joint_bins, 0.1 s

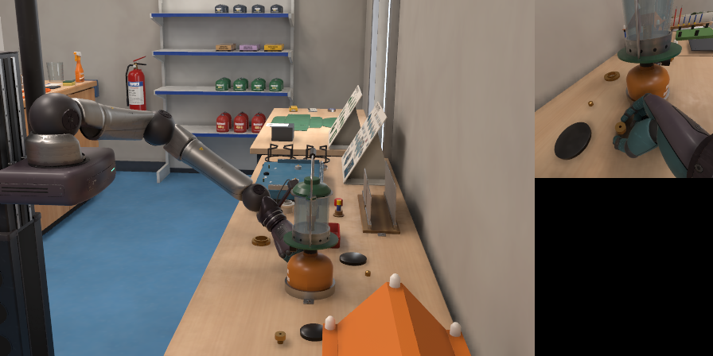R joints -62 103 -63 77 32 18 135, 679 107 18, 70 8 -71, 12 -99 1, 17, tips 15 24 124, 16 69 125, 6 44 74, -10 40 66, -21 39 60. Torso joints 763. Base. Camera 679 -1325 632, -9 96 -27, 100 9 0

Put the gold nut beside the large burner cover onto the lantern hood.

128 128 128 128 128 128 128 27 128 128 128 128 128 128 128 128 128 128 128 128 128 128 128 128 128 128 128
